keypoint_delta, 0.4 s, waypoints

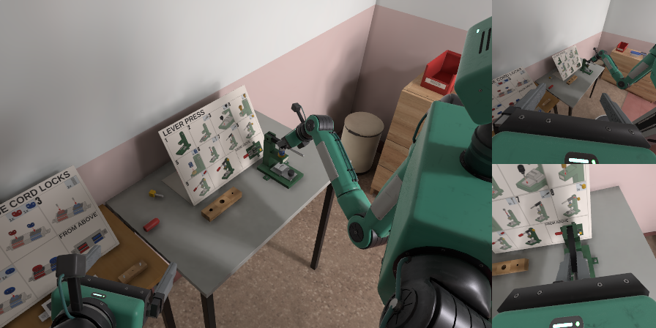R 140 926 1124, -51 73 46, 68 0 73, 11. L -168 512 333, 14 39 91, 98 10 -19, 110. Base. Camera 1081, 0 68 74, 100 -1 0

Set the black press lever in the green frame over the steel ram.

R499499500493501493506501507 L500500500500500500500500500 B500500501
